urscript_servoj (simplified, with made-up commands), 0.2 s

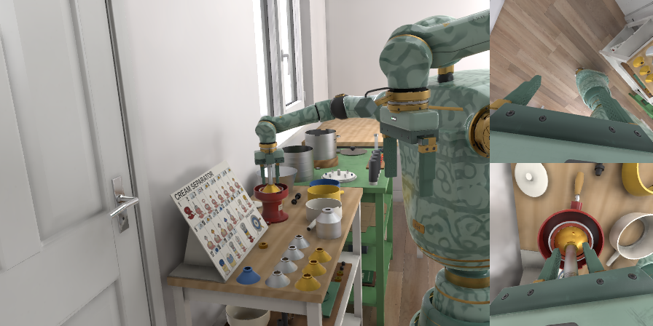R joints 84 81 -86 73 -116 93 -119, 430 -613 155, 0 0 -100, -99 12 0, 42. L joints 9 138 5 111 164 -91 45, 391 380 424, 0 0 -100, 0 -100 0, 110. Torso joints 286. Base. Camera 769 1093 662, -14 -96 -24, -98 16 -8
right: servoj([1.4590, 1.4112, -1.5093, 1.2739, -2.0317, 1.6213, -2.0787])
right: rq_move(158)
left: servoj([0.1508, 2.4120, 0.0820, 1.9366, 2.8618, -1.5960, 0.7838])
left: rq_move(0)
set_torso([0.286])
set_base([0.000, 0.000, 0.0000])

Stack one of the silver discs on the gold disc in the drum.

right: servoj([1.5199, 1.4296, -1.4870, 1.2972, -2.0917, 1.7279, -2.1165])
